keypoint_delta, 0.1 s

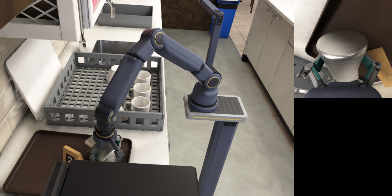R -113 769 677, -5 99 16, -78 6 -62, 96. Camera 806, 3 60 80, 100 -5 0

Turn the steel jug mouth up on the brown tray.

R487499517523504470523504469
